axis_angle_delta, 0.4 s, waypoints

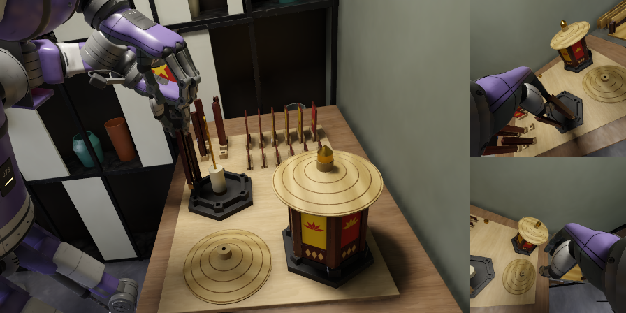R 461 -71 375, -1 0 -100, 94 -34 0, 34, tips 15 22 124, 21 72 125, 4 71 125, -12 72 122. L 411 83 233, 1 -1 -100, -100 -1 -1, 0, tips 15 -37 124, 16 -58 125, 7 -45 63, -10 -43 55. Base. Camera 589 -561 564, -8 84 -54, 99 0 -15

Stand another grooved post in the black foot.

right position: 0.0 0.0 0.0; gripper: 3.5; thumb: 0.0 0.0 0.0; index: 0.0 0.0 0.0; middle: 0.0 0.0 0.0; ring: 0.0 0.0 0.0
left position: -0.1 -0.2 -2.3; rotation: -0.28 0.09 0.96 1.4; thumb: 0.2 -1.6 -0.6; index: 0.3 1.6 -0.6; middle: 0.0 0.0 0.0; ring: 0.0 0.0 0.0
base: 0.0 0.0 0.0
